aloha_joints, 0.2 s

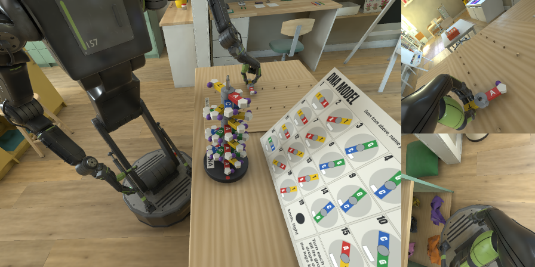R joints -34 18 -16 75 70 -20 38, 120 -143 546, 10 87 -48, 43 -47 -77, 96, tips 15 -12 123, 21 106 124, 4 106 125, -13 107 122, -28 104 102. L joints 81 103 -126 122 14 -47 106, 288 496 839, 6 -5 -100, -73 -69 -1, 11, tips 15 -34 123, 24 -60 125, 7 -60 124, -10 -40 62, -21 -39 56. Torso joints 463. Base. Camera 713 -194 1307, -54 45 -71, 69 71 -8
[1.418, 1.803, -2.201, 2.136, 0.247, -0.812, 1.851, 0.11, 0.015, -0.034, 0.123, 0.024, -0.060, 0.125, 0.007, -0.060, 0.124, -0.010, -0.040, 0.062, -0.021, -0.039, 0.056, -0.592, 0.308, -0.281, 1.301, 1.217, -0.345, 0.668, 1.00, 0.015, -0.012, 0.123, 0.021, 0.106, 0.124, 0.004, 0.106, 0.125, -0.013, 0.107, 0.122, -0.028, 0.104, 0.102, 0.463, 0.000, 0.000, 0.000]

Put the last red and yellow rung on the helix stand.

[1.364, 1.866, -2.031, 2.215, 0.385, -0.834, 1.686, 0.00, 0.017, -0.051, 0.117, 0.023, -0.050, 0.122, 0.006, -0.051, 0.121, -0.010, -0.040, 0.059, -0.020, -0.039, 0.054, -0.591, 0.309, -0.284, 1.300, 1.219, -0.343, 0.667, 1.00, 0.015, -0.012, 0.123, 0.021, 0.106, 0.124, 0.004, 0.106, 0.125, -0.013, 0.107, 0.122, -0.028, 0.104, 0.102, 0.463, 0.000, 0.000, 0.000]
